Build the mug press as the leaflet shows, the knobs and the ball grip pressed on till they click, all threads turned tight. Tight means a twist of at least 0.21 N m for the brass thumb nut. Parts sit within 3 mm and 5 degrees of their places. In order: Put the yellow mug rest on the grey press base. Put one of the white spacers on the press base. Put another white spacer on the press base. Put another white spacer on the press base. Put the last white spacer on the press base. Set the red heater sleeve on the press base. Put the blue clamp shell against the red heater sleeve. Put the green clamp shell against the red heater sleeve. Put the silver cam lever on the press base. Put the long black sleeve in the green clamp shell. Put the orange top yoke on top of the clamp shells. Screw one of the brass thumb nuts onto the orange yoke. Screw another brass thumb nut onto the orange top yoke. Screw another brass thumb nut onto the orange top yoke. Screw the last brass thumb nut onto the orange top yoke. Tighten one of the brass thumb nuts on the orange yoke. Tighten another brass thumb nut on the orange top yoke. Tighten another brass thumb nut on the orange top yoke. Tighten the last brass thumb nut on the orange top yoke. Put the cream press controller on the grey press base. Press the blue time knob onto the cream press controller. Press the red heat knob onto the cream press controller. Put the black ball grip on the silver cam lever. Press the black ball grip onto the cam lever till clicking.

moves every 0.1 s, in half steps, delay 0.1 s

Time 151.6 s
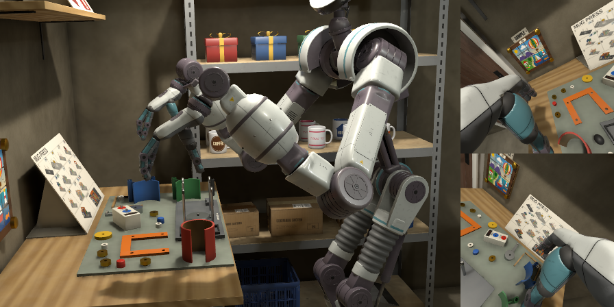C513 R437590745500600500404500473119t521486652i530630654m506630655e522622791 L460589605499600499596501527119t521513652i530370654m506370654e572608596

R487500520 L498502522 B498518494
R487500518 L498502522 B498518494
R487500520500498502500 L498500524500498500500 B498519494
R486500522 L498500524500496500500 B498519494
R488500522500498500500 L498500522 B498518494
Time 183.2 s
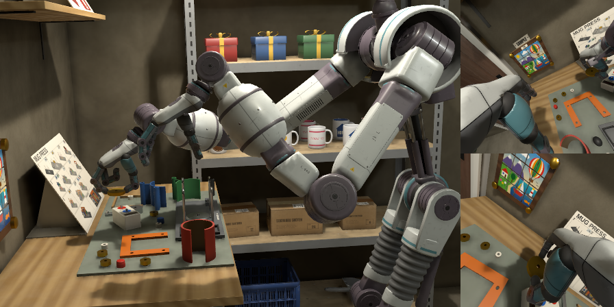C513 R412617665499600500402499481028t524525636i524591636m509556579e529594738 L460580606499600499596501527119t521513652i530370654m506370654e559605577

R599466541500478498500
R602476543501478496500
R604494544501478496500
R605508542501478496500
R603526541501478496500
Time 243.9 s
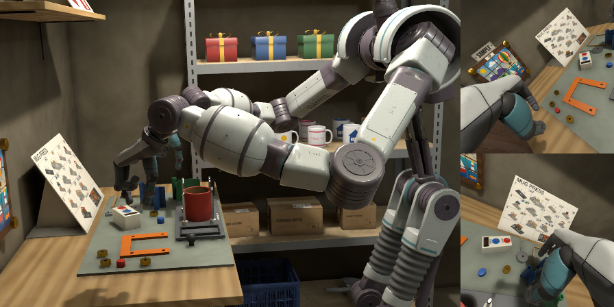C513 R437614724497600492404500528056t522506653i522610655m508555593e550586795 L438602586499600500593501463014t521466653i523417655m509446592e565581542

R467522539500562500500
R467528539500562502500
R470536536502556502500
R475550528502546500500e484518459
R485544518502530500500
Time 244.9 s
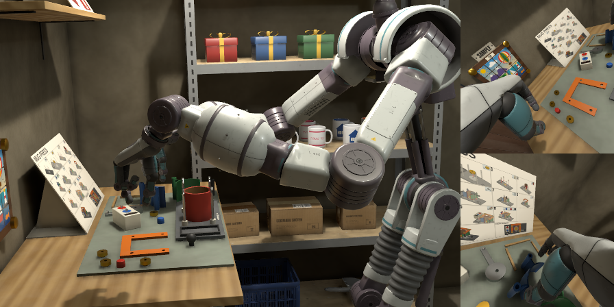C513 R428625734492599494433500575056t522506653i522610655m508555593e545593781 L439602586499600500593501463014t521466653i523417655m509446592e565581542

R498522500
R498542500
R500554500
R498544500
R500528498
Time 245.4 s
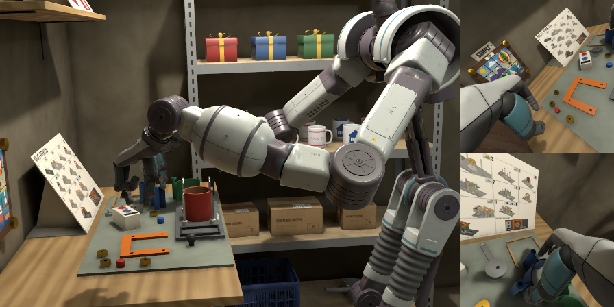C513 R428633734492600494433500575056t522506653i522610655m508555593e546595780 L438602586499600500593501463014t521466653i523417655m509446592e565581542

hold
hold
hold
Rt500502500
Rt500506500i500497500
hold
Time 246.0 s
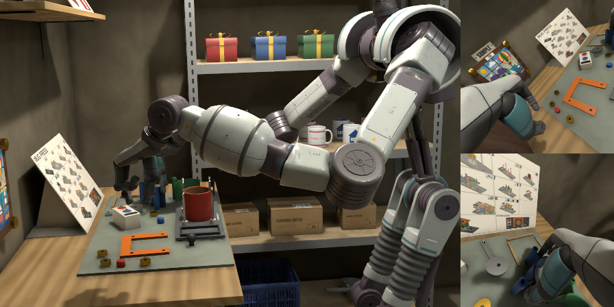C513 R428635734492599494433499575054t522508653i522610655m508555593e547596780 L438602586499600500593501463014t521466653i523417655m509446592e565581542

Rt500505500i500497500
Rt500504500i500496500
Rt500504500
Rt500504500i500496500
Rt500504500i500496500
Rt500504500i500496500
Rt500502500i500498500
Rt500509499i501491499m500500497
Rt500516498i501484498m500499496
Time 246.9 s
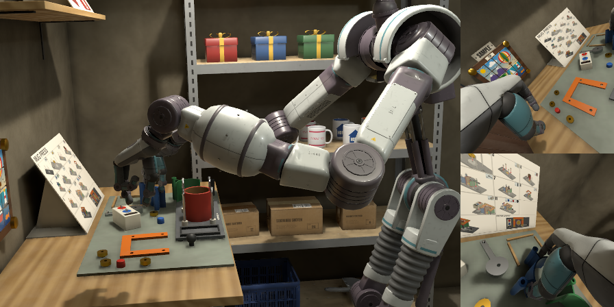C513 R428635734492599494433499575042t522516653i522603655m508555593e547596780 L438602586499600500593501463014t521466653i523417655m509446592e565581542

R500496500t500518498i501483498m500500496
R500472500t501520497i502481498m501500496e493488507
R503442496500498500500t501520497i502481498m501500496e488480512
R510408486500494500500m500500496e483472515
R523390471500488500500i502480498m500500496e484472514
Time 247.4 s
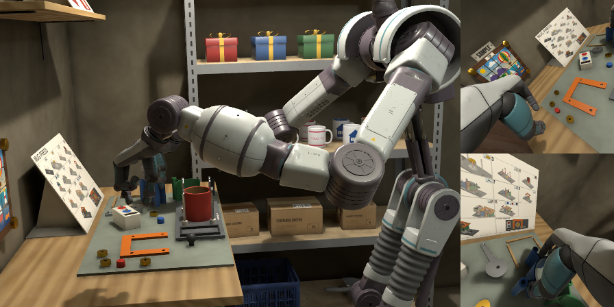C513 R428630734492599494433499574039t522518653i522601654m509555587e546594781 L438602586499600500593501463014t521466653i523417655m509446592e565581541

R534384453500478500500e485472516
R547394437500470500500m500500496e488476512
R560412421500462498500e490484509
R565426411500458498500e491488505
R571442404500456498500m500501498e494492501
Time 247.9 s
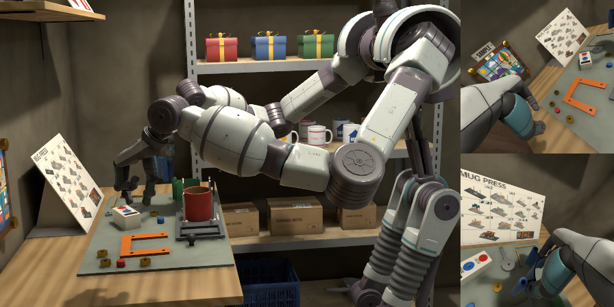C513 R438604721493599493419499559039t522518653i521601654m509555581e543588784 L438602586499600500593501463014t521466653i523417655m509446592e565581542

R575456399498454498500e494498497
R578468393498450498500e495502491
R580480394498450498500e496508487
R578492393498450500500e499510484
R576508397498452500500e501514482
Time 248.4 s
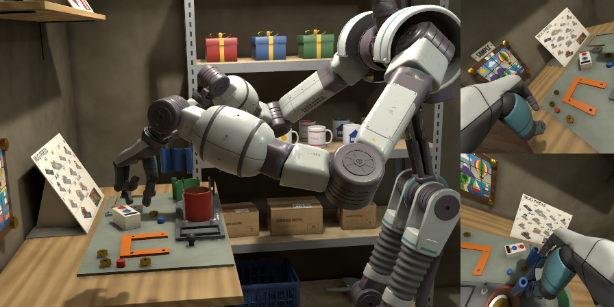C513 R459593692497600491402499517039t522518653i521601654m509556579e541588782 L438602586499600500593501463014t521466653i523417655m509446592e565581542

R560522417498462498500
R542530442498474498500
R521524471498486498500
R508510489498494500500
hold
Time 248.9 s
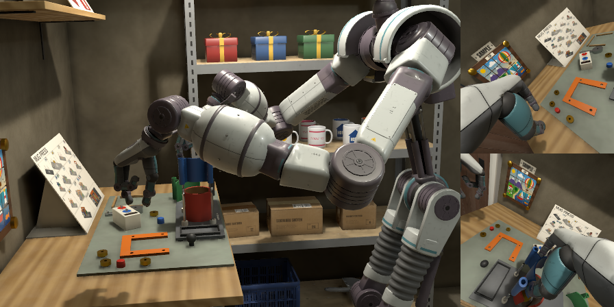C513 R470598677500600491400500493039t522518653i521601654m509556579e542592779 L438602586499600500593501463014t521466653i523417655m509446592e565581542

hold
R500504498
R501508496
R503510494
R501510496
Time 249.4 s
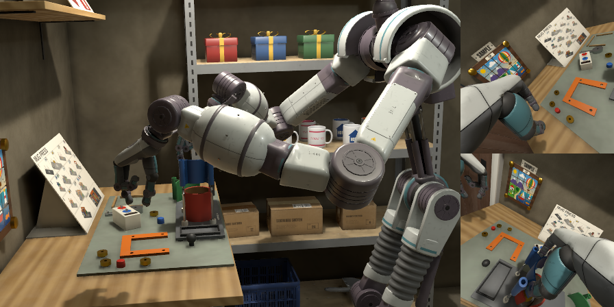C513 R471600676500600490400500492039t522518653i521601654m509556579e543592779 L438602586499600500593501463014t521466653i523417655m509446592e565581542

R500510498
R500512500
R501514504496500499500
R501518506494500499500
hold
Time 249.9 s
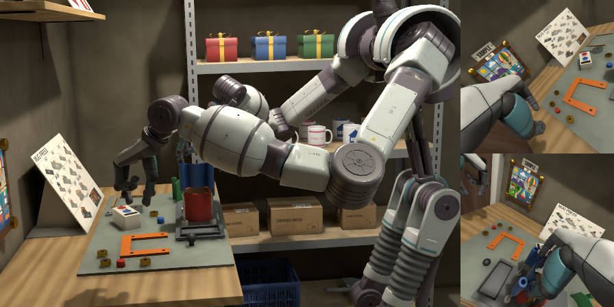C513 R471603676501599489400500492039t522518653i521601654m509556579e545594780 L438602586499600500593501463014t521466653i523417655m509446592e565581542

R500504502498500502500
hold
hold
R502510498
R502520498
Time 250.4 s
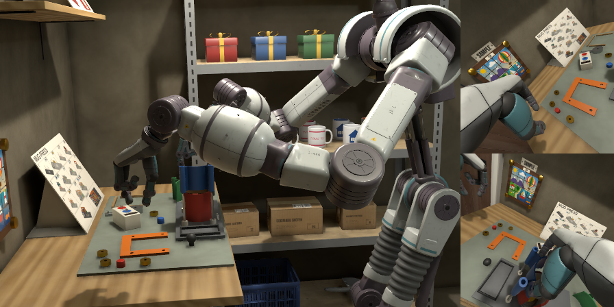C513 R471605676500599487400499492039t522518653i521601654m509556579e547595781 L438602586499600500593501463014t521466653i523417655m509446592e565581542

R502522500
R500516500
R500514500
R500520500
R500536500
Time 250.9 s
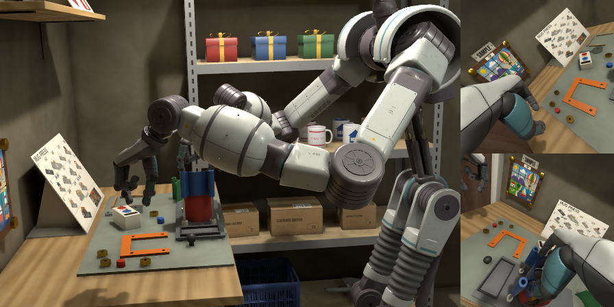C513 R471610676500599488400499492039t522518653i521601654m509556579e549597781 L438602586499600500593501463014t521466653i523417655m509446592e565581542

R500552500e519512509
R502566500
R500566502
R502554500
R500540500
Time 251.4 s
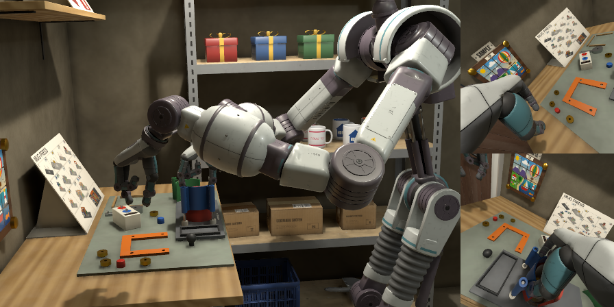C513 R471623676500599488400499492039t521518653i521601654m509556579e553600782 L438602586499600500593501463014t521466653i523417655m509446592e565581542

R500520500
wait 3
Rt501510499i501490499
Rt500499500i500499500
R500496500i500501500
R500490500
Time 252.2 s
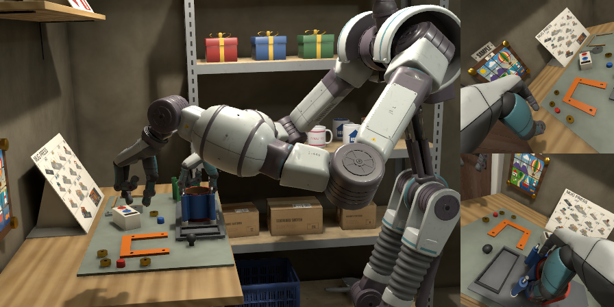C513 R471628677500599487400499492041t522517653i521602654m509556579e555602782 L438602586499600500593501463014t521466653i523417655m509446592e565581542

R500468500t500499500i500501500
R500444500
R500428498t500496500i500504500e470474499
R500432500500498498500t500495500i500503500m500499506
R500454500m500498509
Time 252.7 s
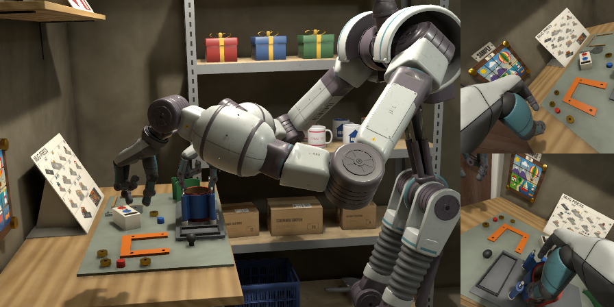C513 R471619676500599487400499492044t521515653i521604655m509556579e552599782 L438602586499600500593501463014t521466653i523417655m509446592e565581542

Rm500498509
Rm500500507
Rm500501505
R500498500
Rt500497501i501503501m499500507
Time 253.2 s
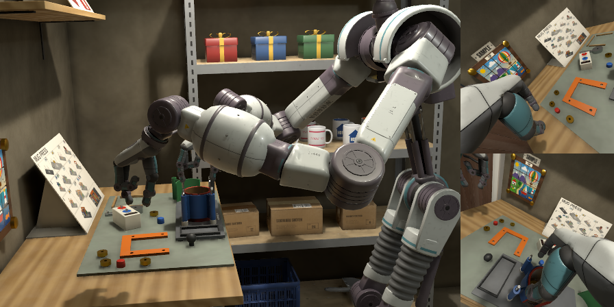C513 R471613676501599487400500491048t521511653i521606654m509554592e549597782 L438602586499600500593501463014t521466653i523417655m509446592e565581542

Rt500490501i505512501m498506527
Rt500482500i507517500m498534552
Rt500480498i508515499m501563552
Rt500486498i504509499m502562531
Ri505507499m501543509
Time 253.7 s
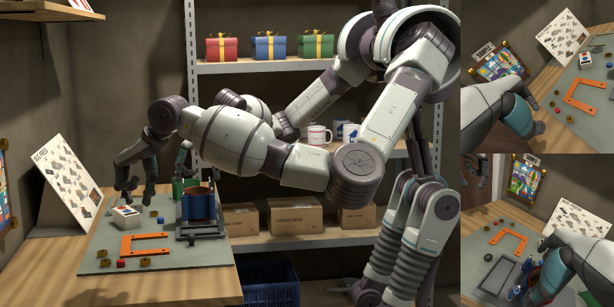C513 R471613676501599487400500491101t521491653i529624655m508600652e549597782 L438602586499600500593501463014t521466653i523417655m509446592e565581542

Rm501520500
hold
Rm500503500
Re508516487
Re521540469
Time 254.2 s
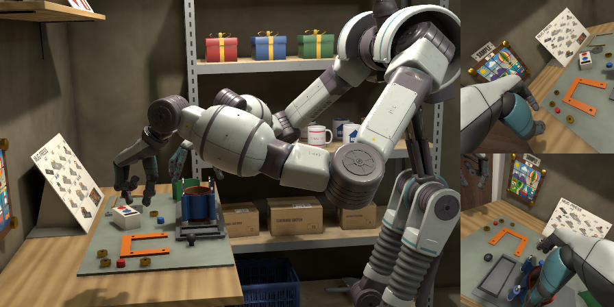C513 R471613676501599487400500491119t521486652i533628654m509630654e549597782 L438602586499600500593501463014t521466653i523417655m509446592e565581542

Re532556453
Re535560445
R498498500e536556439
Re537556435
Re535552433
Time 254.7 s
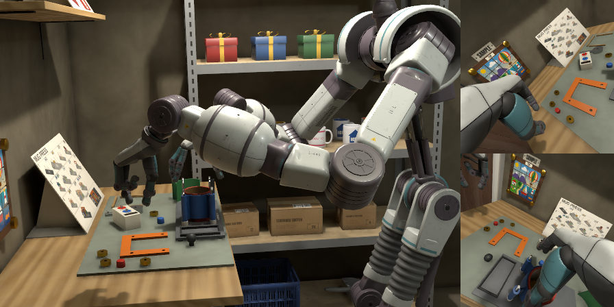C513 R471613676501599487400500491119t521486652i533628654m509630655e557609771 L438602586499600500593501463014t521466653i523417655m509446592e565581542

Re536550431
Re536544427
Re531536434
hold
hold
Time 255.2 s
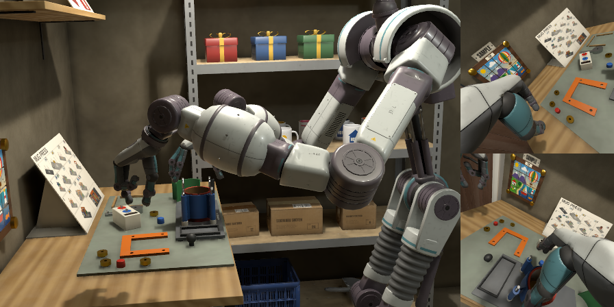C513 R471613676501599487400500491119t521486652i533628654m509630655e566621753 L438602586499600500593501463014t521466653i523417655m509446592e565581542

hold
hold
hold
R492496523502496502500t500506502i500498501m500498500
R484492548502490502500t500510502i500494501m500494500
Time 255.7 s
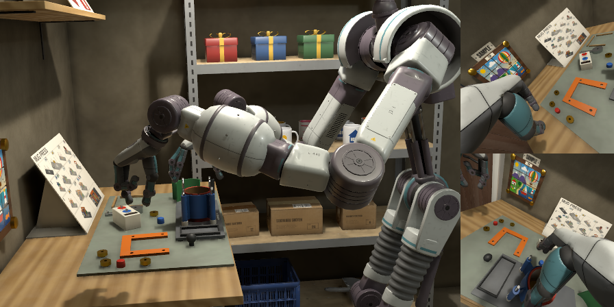C513 R471613677501599487400500491119t521486652i533628654m509630655e566622753 L438602586499600500593501463014t521466653i523417655m509446592e565581542

R477492567502488502500t500512501i500491500m500491500
R476496569502486500500t500511500i500491500m500490500
R477500567504486501500t500509499i501491499m500490500
R477500565504486503500t500509500i501490500m500489500
R477500563504486503500t500510500i500490500m500489500
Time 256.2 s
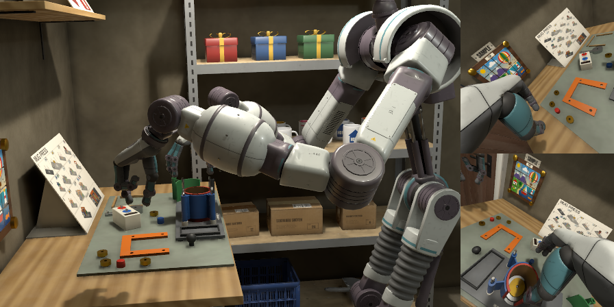C513 R465612693501600490402499479091t522504653i534614655m509616655e567617767 L438602586499600500593501463014t521466653i523417655m509446592e565581542

R477500565502486502500t500511500i500490500m500489500
R477502565502486502500t500510500i500489500m500489500
R479504567502486502500t500509500i500489500m500489500
R479504565502486502500t500509500i500489500m500489500
R477504565504486503500t500509500i500489500m500489500
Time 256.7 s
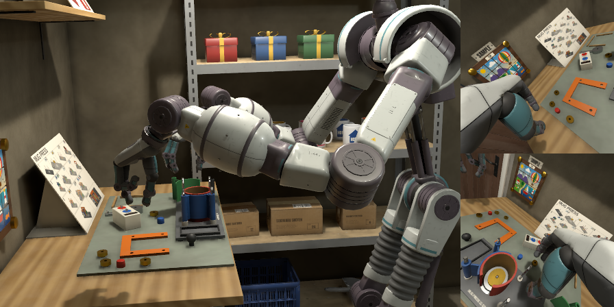C513 R460612708500600492405497468061t522518653i534598655m509600655e568613777 L438602586499600500593501463014t521466653i523417655m509446592e565581542

R477506563504486501500t500509500i500489500m500489500
R477506565502488502500t500509500i500494500m500490500
R479508565502488502500t500508500i500494500m500495500
R479510565502486502500t500503500m500496500
R477510565502486502500t500499500i500498500m500499500e506482527
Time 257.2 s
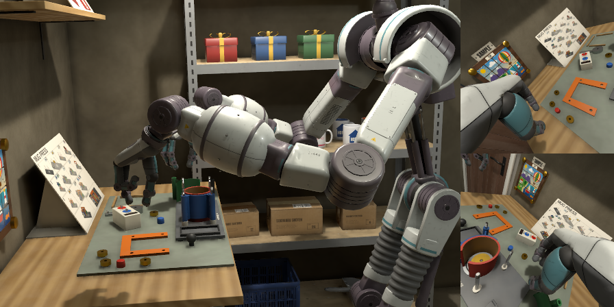C513 R454614727499600495410497456031t522532654i534583655m509584655e569606790 L438602586499600500593501463014t521466653i523417655m509446592e565581542

R477512565502486502500t500505499i500497499m500496499e504484525
R479514563504486503500t500502500i500499500m500499500
R479518563504488503500t500504499i500498499m500498499
R480520562501488504500t499500500i500501500m501500500
R480526560501488504500
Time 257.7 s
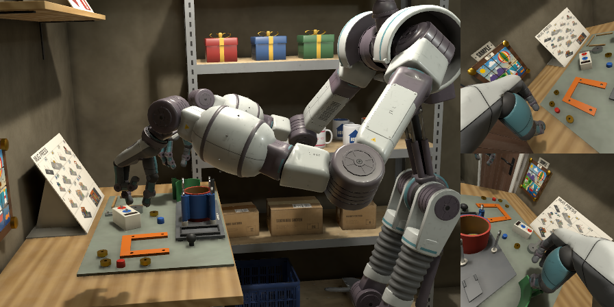C513 R448617743497600497417496445025t522535653i534580654m509581654e570602796 L438602586499600500593501463014t521466653i523417655m509446592e565581541

R483536552502490502500t500499500
R485540540502492500500
R492530521
hold
R500500500
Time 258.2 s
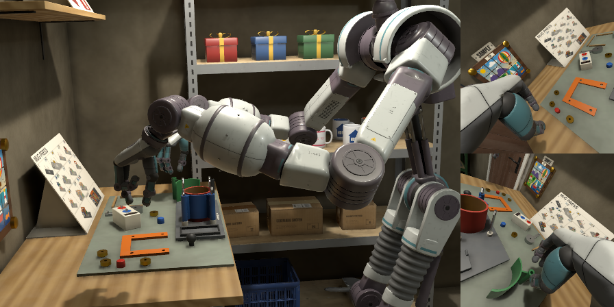C513 R445625753496600497421495439027t521534653i534581654m510581654e571601798 L438602586499600500593501463014t521466653i523417655m509446592e565581541

hold
hold
hold
R500522500
R502542498500500502500
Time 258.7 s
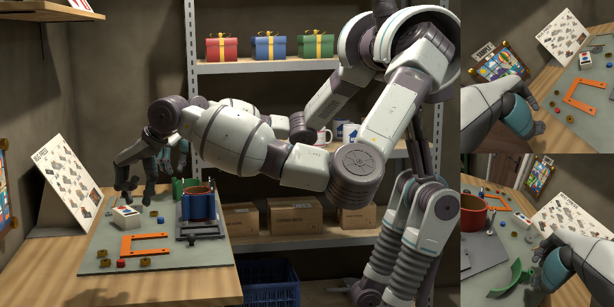C513 R444626754496600498421495439027t521534653i534581654m510581654e571601798 L438602586499600500593501463014t521466653i523417655m509446592e565581542

R502552498
R500542500
R500524502
hold
hold
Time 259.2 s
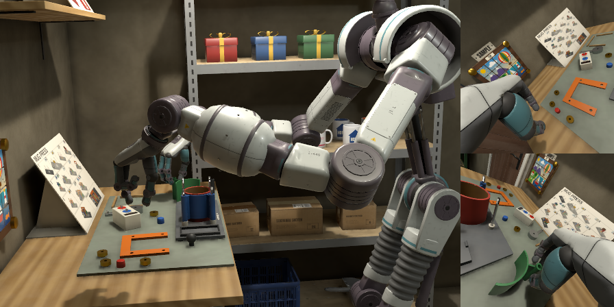C513 R445635753495600497421495439027t521534653i534581654m510581654e574603796 L438602586499600500593501463014t521466653i523417655m509446592e565581541

R500500500
Rt500501500i500499500m500499500
Rt500504500i500496500m500495500
hold
Rt500504500i500496500m500495500
Rt500503500i500496500m500495500
Rt500503500i500496500m500495500
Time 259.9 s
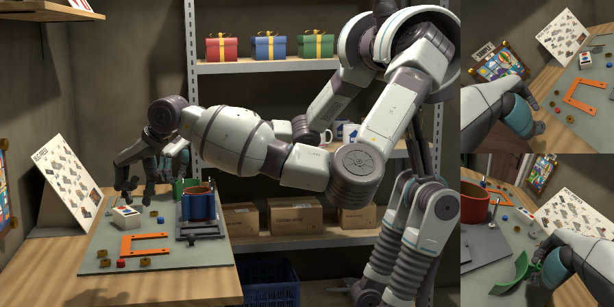C513 R445635753495600497421495439018t522538653i534577654m510576654e574603796 L438602586499600500593501463014t521466653i523417655m509446592e565581541

Rt500503500i500495500m500495500
Rt500503500i500495500m499500500
Rt500503500i500495500
Rt500498500i500495500
Rt500502499i499499499m500497499
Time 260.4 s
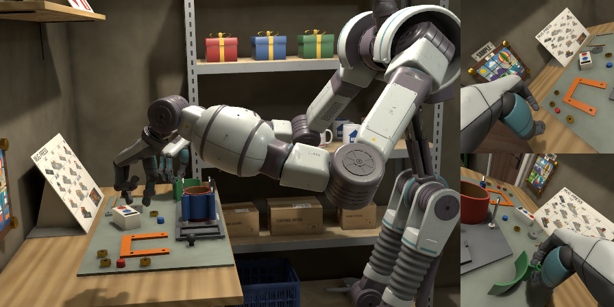C513 R445635753495600497421495439010t522542653i534571655m509573655e574603796 L438602586499600500593501463014t521466653i523417655m509446592e565581541

Rt501509497i499497498m500494498
Rt502516496i498495498m500492497
Rt501512497i499496499m500495498
R500496498i499495498m500495498
R500476498
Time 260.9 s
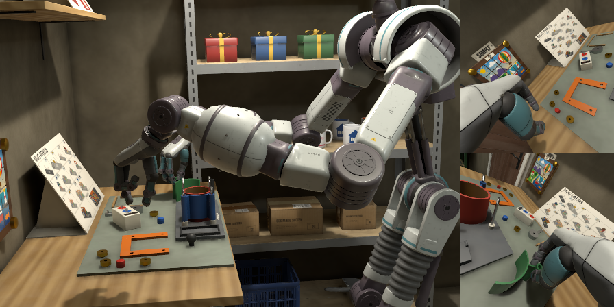C513 R445635754495600497421495439006t522544653i533570654m509571654e574603796 L438602586499600500593501463014t521466653i523417655m509446592e565581541

R501452496
R502420488t501511496m499494497
R509402473500502500500t501513496i499494498m499493497e477484502
R512394451500506500500t501515495i499493498m499492497
R518404430500508498500t501516495
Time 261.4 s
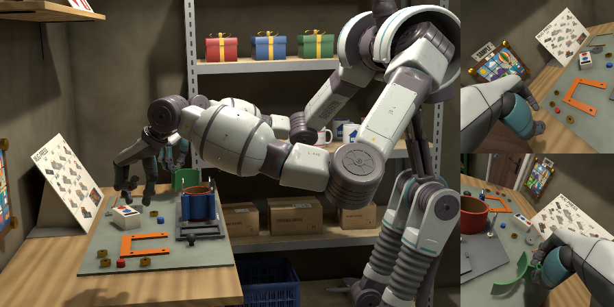C513 R446618750495600498420494440006t522544652i534569654m509571654e570600798 L438602586499600500593501463014t521466653i523417655m509446592e565581542

R523418413500510498500t501517495i498492497m500492497
R524434403498512500500
R527450395498514500500
R528460389500514500500
R529472387500512500500
